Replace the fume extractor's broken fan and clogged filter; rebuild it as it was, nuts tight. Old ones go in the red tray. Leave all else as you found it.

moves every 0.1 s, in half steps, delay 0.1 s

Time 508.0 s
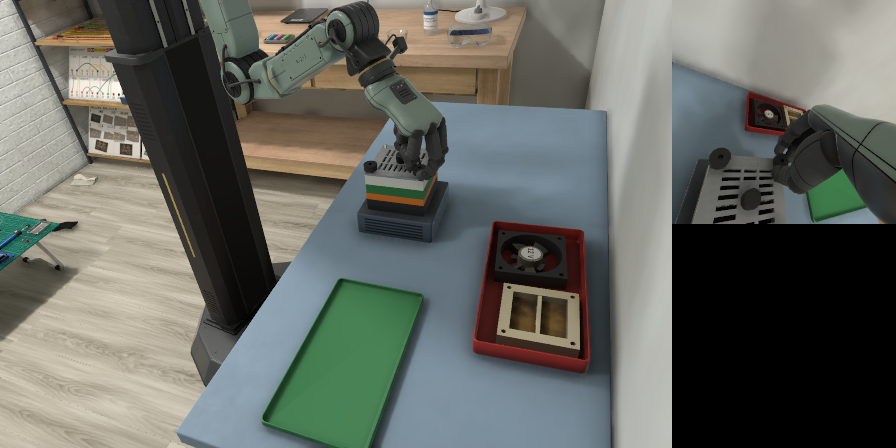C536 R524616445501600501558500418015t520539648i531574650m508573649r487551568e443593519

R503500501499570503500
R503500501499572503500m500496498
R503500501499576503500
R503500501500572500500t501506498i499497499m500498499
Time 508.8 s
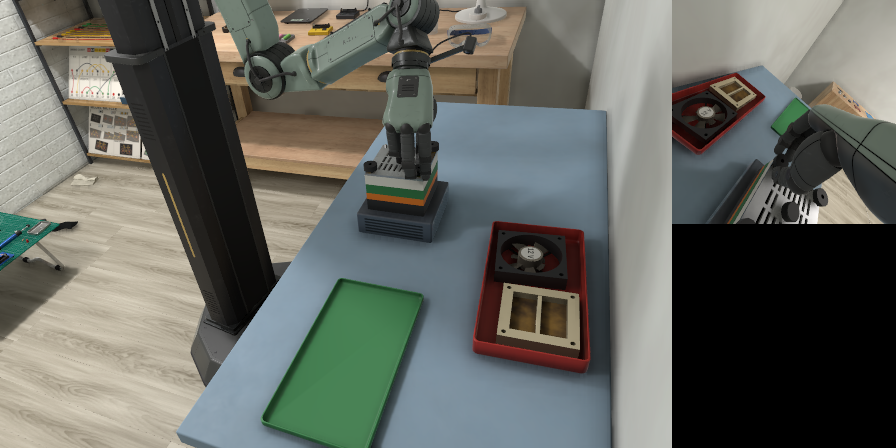C536 R525616446501600499475500403019t519537648i531575650m508574650r487551568e457590515

R500500500500432500500i500501500m500501500
R498500501500426500500t500495500i500504500m500505500
R498500501500426500500t500496500
R500500500499430498500t500498500m500504500
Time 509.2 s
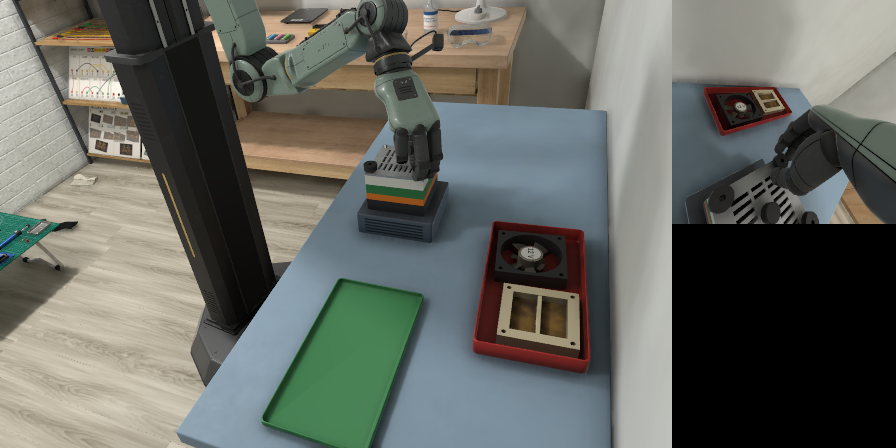C536 R524616446500600500526500403025t520534648i531578650m508578649r487551568e448592518

R500500500499432498500i500502500r500498505
R497502499502432499500r500497508
R497500499502434499500t500499500r500497508
R499500498502434499500m501500500r500499506
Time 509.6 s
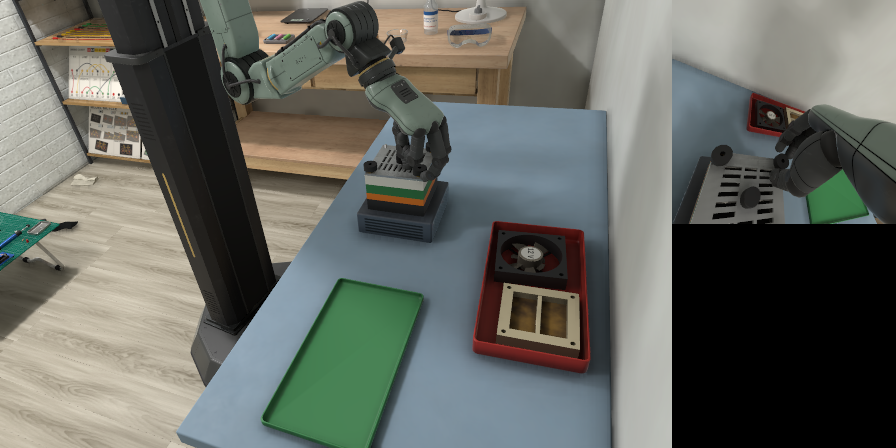C536 R524616446500600500571500430028t520533648i531580650m507580649r487548574e443593519

R499500498500434500500r500500504
R499502498500432500500
R499502498502428499500i500498499
R499500498502424499500t500503500i500495499m500497500r500500501
